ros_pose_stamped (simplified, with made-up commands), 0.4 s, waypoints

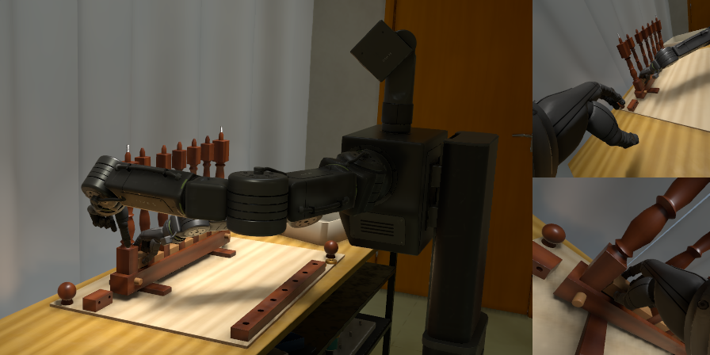R 677 3 92, 32 -8 -94, 94 -14 33, 4, tips 15 39 102, 19 78 107, 5 34 54, -9 33 55, -18 33 50. L 495 361 276, -1 -39 -92, -77 59 -24, 54, tips 13 -6 105, 20 -72 106, 5 -72 105, -8 -34 55, -18 -33 50. Base. Camera -299 1483 658, 39 -90 -19, -91 -41 4
right_pose: {position: {x: 0.6767, y: 0.0030, z: 0.0923}, orientation: {x: 0.747, y: 0.643, z: 0.098, w: 0.135}}
right_gripper: {position: 0.0039}
right_thumb: {thumb_x: 0.0145, thumb_y: 0.0394, thumb_z: 0.1022}
right_index: {index_x: 0.0193, index_y: 0.0780, index_z: 0.1070}
right_middle: {middle_x: 0.0046, middle_y: 0.0338, middle_z: 0.0537}
right_ring: {ring_x: -0.0087, ring_y: 0.0333, ring_z: 0.0553}
right_little: {little_x: -0.0183, little_y: 0.0334, little_z: 0.0496}
left_pose: {position: {x: 0.4946, y: 0.3613, z: 0.2760}, orientation: {x: 0.417, y: -0.887, z: 0.180, w: 0.090}}
left_gripper: {position: 0.0541}
left_thumb: {thumb_x: 0.0126, thumb_y: -0.0057, thumb_z: 0.1046}
left_index: {index_x: 0.0200, index_y: -0.0724, index_z: 0.1059}
left_middle: {middle_x: 0.0051, middle_y: -0.0723, middle_z: 0.1053}
left_ring: {ring_x: -0.0081, ring_y: -0.0341, ring_z: 0.0551}
left_little: {little_x: -0.0177, little_y: -0.0327, little_z: 0.0499}
base: {forward: 0.0000, left: 0.0000, turn_left: 0.000}

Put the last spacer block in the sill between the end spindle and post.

right_pose: {position: {x: 0.6774, y: 0.0021, z: 0.0861}, orientation: {x: 0.747, y: 0.643, z: 0.101, w: 0.137}}
right_gripper: {position: 0.0009}
right_thumb: {thumb_x: 0.0177, thumb_y: 0.0551, thumb_z: 0.0941}
right_index: {index_x: 0.0178, index_y: 0.0638, index_z: 0.1075}
right_middle: {middle_x: 0.0046, middle_y: 0.0333, middle_z: 0.0540}
right_ring: {ring_x: -0.0088, ring_y: 0.0334, ring_z: 0.0556}
right_little: {little_x: -0.0176, little_y: 0.0334, little_z: 0.0492}
left_pose: {position: {x: 0.4949, y: 0.3606, z: 0.2760}, orientation: {x: 0.417, y: -0.887, z: 0.180, w: 0.090}}
left_gripper: {position: 0.0549}
left_thumb: {thumb_x: 0.0127, thumb_y: -0.0058, thumb_z: 0.1046}
left_middle: {middle_x: 0.0051, middle_y: -0.0724, middle_z: 0.1053}
left_ring: {ring_x: -0.0081, ring_y: -0.0342, ring_z: 0.0552}
left_little: {little_x: -0.0175, little_y: -0.0327, little_z: 0.0496}
base: {forward: 0.0001, left: 0.0003, turn_left: 0.000}
